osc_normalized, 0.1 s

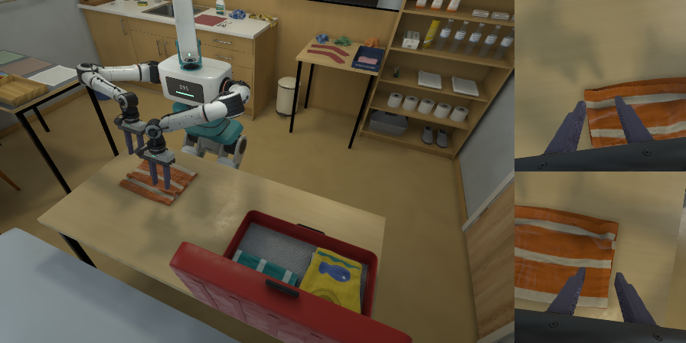R 428 -116 110, 19 0 -98, 0 -100 0, 52. L 534 106 101, 17 0 -99, 0 -100 0, 52. Base. Camera 1143 788 968, -68 -27 -69, -40 92 3

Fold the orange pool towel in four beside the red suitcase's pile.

[-0.070, 0.054, 0.002, -0.006, 0.028, 0.000, 0.16, 0.005, -0.042, 0.000, -0.001, 0.021, 0.000, 0.16, 0.000, 0.000, 0.000]
